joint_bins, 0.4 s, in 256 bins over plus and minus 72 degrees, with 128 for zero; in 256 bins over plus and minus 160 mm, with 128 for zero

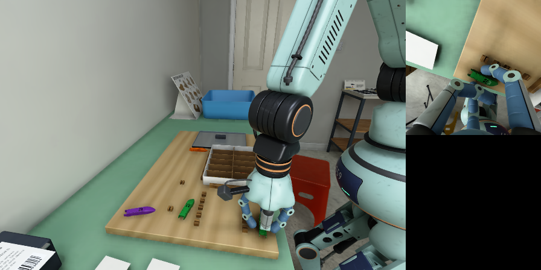R joints -38 33 116 -12 26 142, 326 277 839, 0 0 -100, -6 -100 0, 35, tips 0 27 106, 21 12 147, -21 12 147. Torso joints 274. Base. Camera 378 592 1181, 21 -90 -39, -97 -22 -2

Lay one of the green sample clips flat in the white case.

128 128 128 128 128 128 49 128 128 128 123 126 130 133 126 129 128 128 128 128
